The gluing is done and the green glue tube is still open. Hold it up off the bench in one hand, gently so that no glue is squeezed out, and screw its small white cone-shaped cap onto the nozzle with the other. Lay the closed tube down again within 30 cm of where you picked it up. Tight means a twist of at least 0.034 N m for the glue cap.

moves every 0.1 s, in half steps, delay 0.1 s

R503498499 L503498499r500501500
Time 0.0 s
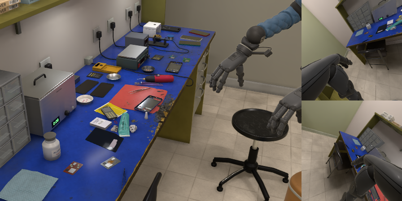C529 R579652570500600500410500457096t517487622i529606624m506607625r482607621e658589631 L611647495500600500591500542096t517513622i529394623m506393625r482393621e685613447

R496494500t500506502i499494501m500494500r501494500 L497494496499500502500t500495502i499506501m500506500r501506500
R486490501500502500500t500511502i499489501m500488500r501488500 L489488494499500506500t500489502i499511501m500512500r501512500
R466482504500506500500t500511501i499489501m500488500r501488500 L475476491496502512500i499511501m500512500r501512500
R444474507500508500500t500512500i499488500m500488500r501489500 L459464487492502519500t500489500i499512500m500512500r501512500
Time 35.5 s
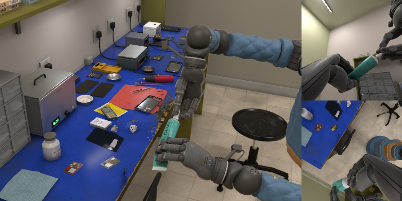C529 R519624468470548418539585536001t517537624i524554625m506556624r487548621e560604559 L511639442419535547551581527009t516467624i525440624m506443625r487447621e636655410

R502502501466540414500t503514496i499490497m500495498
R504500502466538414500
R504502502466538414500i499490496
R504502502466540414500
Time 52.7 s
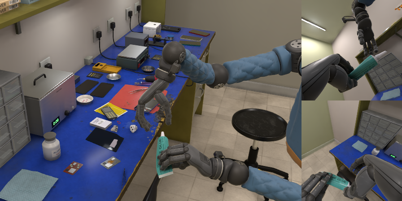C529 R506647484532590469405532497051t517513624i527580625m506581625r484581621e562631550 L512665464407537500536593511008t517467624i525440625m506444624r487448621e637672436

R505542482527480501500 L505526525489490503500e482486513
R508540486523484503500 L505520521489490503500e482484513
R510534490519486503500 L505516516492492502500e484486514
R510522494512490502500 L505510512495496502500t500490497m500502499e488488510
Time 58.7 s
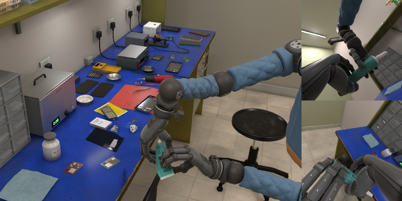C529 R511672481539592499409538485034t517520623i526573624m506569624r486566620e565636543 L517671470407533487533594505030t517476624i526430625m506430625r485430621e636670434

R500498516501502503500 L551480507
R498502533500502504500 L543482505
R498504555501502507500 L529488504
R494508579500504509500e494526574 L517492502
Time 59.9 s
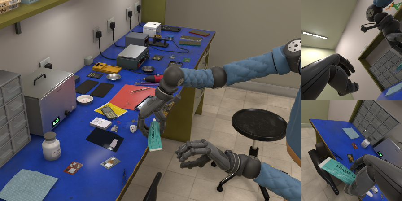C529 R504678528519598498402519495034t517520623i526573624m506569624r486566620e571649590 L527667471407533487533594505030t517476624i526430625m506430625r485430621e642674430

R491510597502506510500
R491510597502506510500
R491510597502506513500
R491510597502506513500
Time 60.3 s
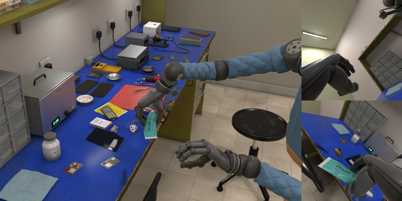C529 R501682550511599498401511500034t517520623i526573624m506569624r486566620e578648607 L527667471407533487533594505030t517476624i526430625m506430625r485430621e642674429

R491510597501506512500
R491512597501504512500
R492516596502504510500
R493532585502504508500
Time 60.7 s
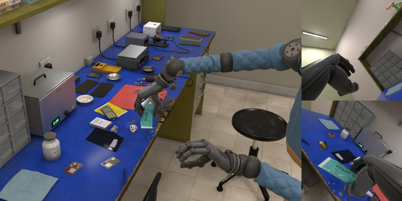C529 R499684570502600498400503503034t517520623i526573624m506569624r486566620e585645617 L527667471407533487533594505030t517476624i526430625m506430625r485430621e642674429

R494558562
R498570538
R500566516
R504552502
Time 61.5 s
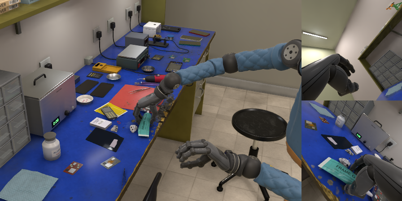C529 R497706585499600499400499505034t517520623i526573624m506569624r486566620e591648621 L527667471407533487533594505030t517476624i526430625m506430625r485430621e642674429

Rt501511498i500493499m500498500
hold
hold
hold
Rt501506500i500497500m500499500r500499500
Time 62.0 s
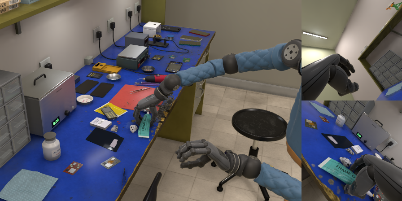C529 R497707585499600499400499505034t517520623i526573625m506569625r486566620e591649621 L527667471407533487533594505030t517476624i526430625m506430625r485430621e642674430

Rt500500501i500500499m500500499r500499500
Rt500499500i500501500m500501500r500501500
Rt500498500i500501500m500502500r500502500
Rt500497499i500502500m500503500r500503500
Rt500496500i500502500m500503500r500503500
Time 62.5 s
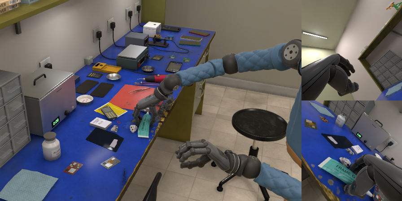C529 R496707585499600499400499505037t517519623i526575625m506571624r486568621e591649621 L527667471407533487533594505030t517476624i526430625m506430625r485430621e642674430

Rt500494500i500504500m500506500r499509500
Rt500494500r499509500
Rt500494500i500502500m500504500
Rt500495501
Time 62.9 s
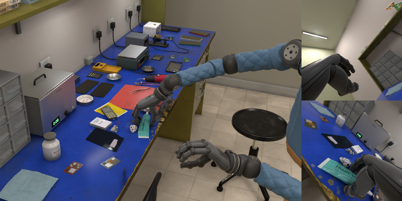C529 R496707585499600499400499505045t517516623i526578625m506577624r485577621e591649621 L527667471407533487533594505030t517476624i526430625m506430625r485430621e642674429

R504496500t500496501m500502500
R504486500t500496501e495492502
R503472499e495486504
R503456499t500502500
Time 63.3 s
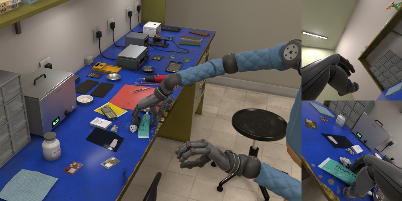C529 R497706585499600499400499505051t517511624i526578625m506579624r485578621e590647622 L527668471407533487533594505030t517476624i526430625m506430625r485430621e642674429

R504440497t500504500
R503422499
R503416499
R503420499
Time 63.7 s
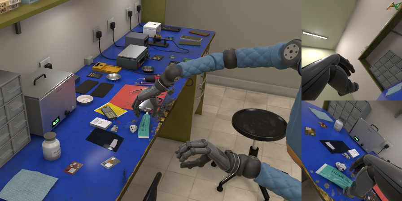C529 R497692585499600499400499505048t517514624i526578625m506579624r485578621e590641624 L527667471407533487533594505030t517476624i526430625m506430625r485430621e642674429

R503438499
R503458499
R503478499
R503488499
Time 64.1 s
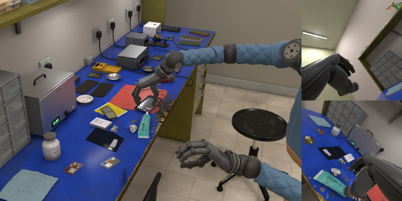C529 R497681585499600499400499505048t517514624i526579625m506579624r485578621e589638625 L527667471407533487533594505030t517476624i526430625m506430625r485430621e642674429

hold
hold
hold
hold
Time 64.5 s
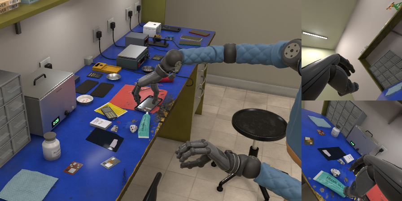C529 R497680585499600499400499505048t517514624i526579625m506579624r485578621e589638625 L527667471407533487533594505030t517476624i526430625m506430625r485430621e642674429

hold
hold
hold
hold
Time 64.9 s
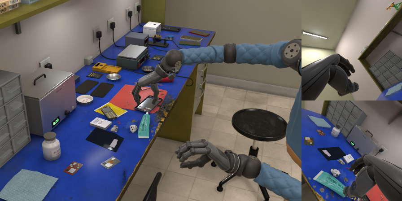C529 R497680585499600499400499505048t517514624i526579625m506579624r485578621e589638625 L527667471407533487533594505030t517476624i526430625m506430625r485430621e642674429

hold
hold
hold
hold
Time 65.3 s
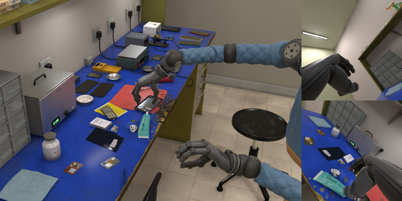C529 R497680585499600499400499505048t517514624i526579625m506579624r485578621e589638625 L527667471407533487533594505030t517476624i526430625m506430625r485430621e642674429

done
